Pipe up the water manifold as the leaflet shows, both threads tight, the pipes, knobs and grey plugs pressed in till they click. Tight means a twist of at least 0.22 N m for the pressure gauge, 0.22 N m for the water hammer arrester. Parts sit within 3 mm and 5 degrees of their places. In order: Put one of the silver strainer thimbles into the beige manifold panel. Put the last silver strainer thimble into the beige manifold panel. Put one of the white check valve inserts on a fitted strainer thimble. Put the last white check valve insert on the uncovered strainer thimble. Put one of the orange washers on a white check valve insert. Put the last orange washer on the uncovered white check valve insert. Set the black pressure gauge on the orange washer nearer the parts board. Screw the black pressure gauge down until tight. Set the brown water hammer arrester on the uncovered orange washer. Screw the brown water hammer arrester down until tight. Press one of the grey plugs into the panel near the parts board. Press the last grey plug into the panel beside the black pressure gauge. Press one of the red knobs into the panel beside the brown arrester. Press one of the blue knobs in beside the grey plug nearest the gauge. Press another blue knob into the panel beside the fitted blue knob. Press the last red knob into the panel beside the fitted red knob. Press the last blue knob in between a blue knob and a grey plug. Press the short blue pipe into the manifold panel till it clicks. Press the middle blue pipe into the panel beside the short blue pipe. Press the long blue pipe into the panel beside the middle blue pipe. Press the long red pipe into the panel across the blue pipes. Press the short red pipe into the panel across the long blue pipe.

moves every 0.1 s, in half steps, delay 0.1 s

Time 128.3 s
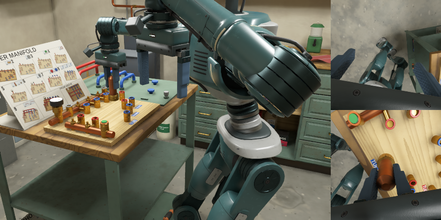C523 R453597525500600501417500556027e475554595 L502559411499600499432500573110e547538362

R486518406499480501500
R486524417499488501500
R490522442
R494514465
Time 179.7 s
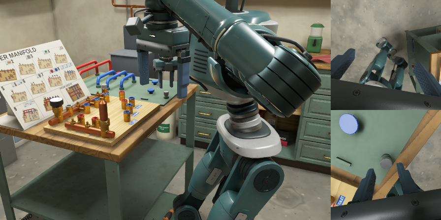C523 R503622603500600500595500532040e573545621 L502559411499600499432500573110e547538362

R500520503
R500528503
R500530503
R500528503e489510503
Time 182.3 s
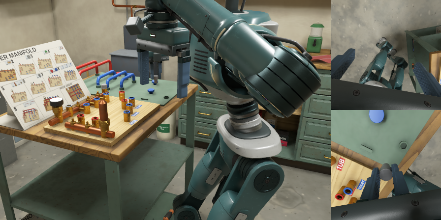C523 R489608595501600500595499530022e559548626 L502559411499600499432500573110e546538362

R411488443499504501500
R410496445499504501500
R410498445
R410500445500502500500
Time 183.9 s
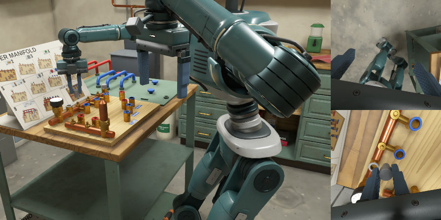C523 R412610548501600500598499520022e474556593 L502559411499600499432500573110e546538362

R468512484499500501500
R487506494
hold
hold
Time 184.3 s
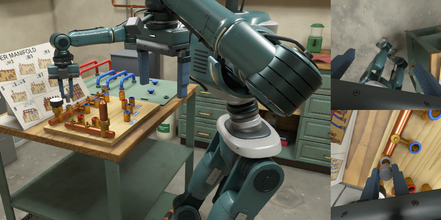C523 R406612545501600500598499520022e469556584 L502559411499600499432500574110e547538362

hold
R500502503
R500508503
R500512503
R499512501
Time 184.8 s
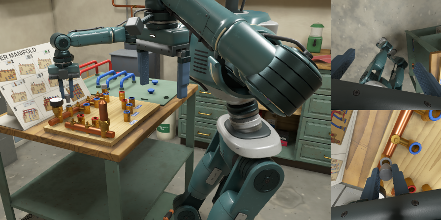C523 R406613545500600500598500520022e469556585 L502559411499600499432500573110e547538362

R499512501
R500512500
R500510500
R500510500
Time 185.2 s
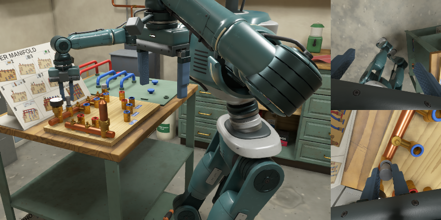C523 R406615546501600500598500520022e469558585 L502559411499600499432500573110e547538362

R501512499
R500514500
R500514500
R500512500
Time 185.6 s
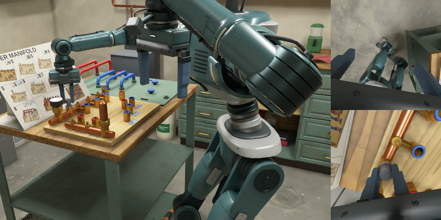C523 R406618546500600500598500520022e469559584 L502559411499600499432500573110e547538362

R500512500
R500510500
R500510500
R500514500
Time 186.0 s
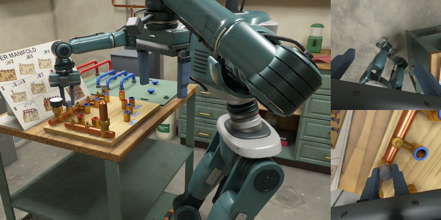C523 R406620546500600500598500520022e469560584 L502559411499600499432500573110e547538362

R500518500
R500522500
hold
R497502500500500500500
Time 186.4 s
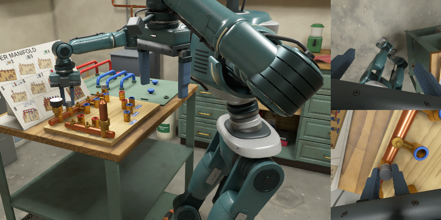C523 R406620545500600500598500520022e469560584 L502559411499600500432500573110e547538362

hold
hold
hold
hold
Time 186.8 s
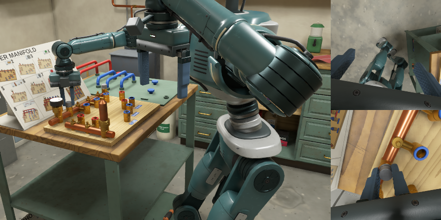C523 R406620545500600500598500520022e469560584 L502559411499600499432500573110e547538362

hold
R499500501
R499498501
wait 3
R499496501499500499511
hold
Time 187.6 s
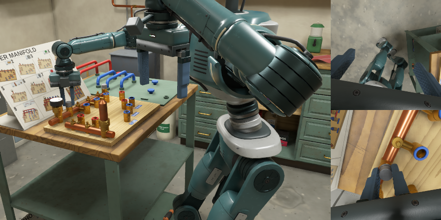C523 R406620545500600500598500520022e470560585 L502559411499600499432500573110e547538362

R500498500500500500500
hold
R500494500
R500480500
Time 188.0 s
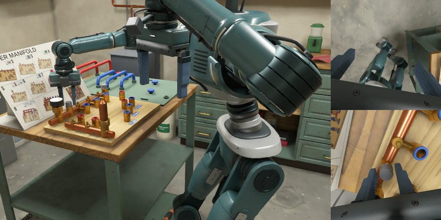C523 R406620546500600500598500520033e470560585 L502559411499600499432500573110e547538362

R508468515
R520464543
R532472572500496500500
R541484589500490500500
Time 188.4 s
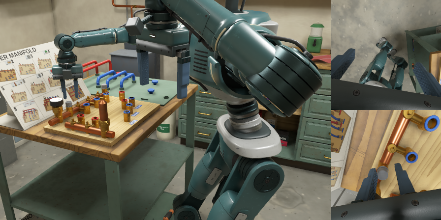C523 R409613552500600500598500520033e472558589 L502559411499600500432500573110e547538362

R545494596500486500517
R547498600501484499500e561490572
R547500600501482499500e561490564
R546500598500482500500e565492559
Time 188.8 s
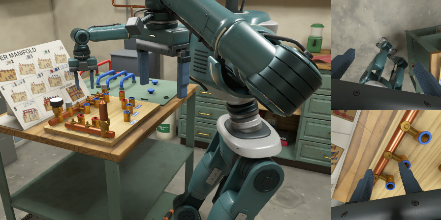C523 R419612573500600500595500531050e484556605 L502559411499600500432500573110e547538362

R547500600500482500500
R547500597500482500500
R546500598501482499500
R546500598500482497500
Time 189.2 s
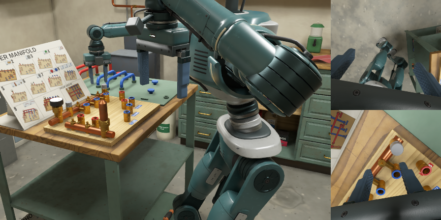C523 R430612594499600500590501544050e498555617 L502559411499600500432500573110e547538362

R546500598499484499500
R546500598500484500500
R546500598503482500500
R547500600501482499500
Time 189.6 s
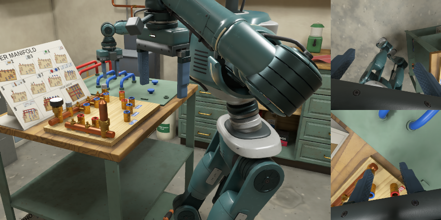C523 R440612616500600499583500555050e512554624 L502559411499600500432500573110e547538362

R546500598500484500500
R546500598500482500500
R547500597500482500500
R544500597501482501500
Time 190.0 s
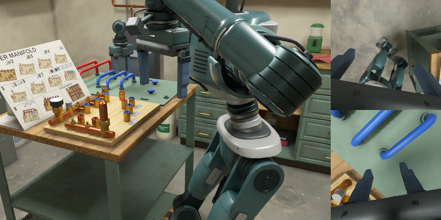C523 R450612637501600499575500566050e523552627 L502559411499600500432500573110e547538362

R546502598501482501500
R547506600501482499500
R545514596501484499500
R544526594500484500500
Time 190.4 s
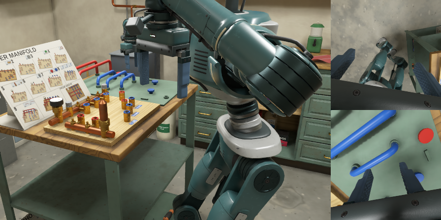C523 R461612659501600500566500575050e528551628 L502559411499600500432500573110e547538362

R541538589500484500500
R535548575501488501500
R527546557
R516532536501498499500
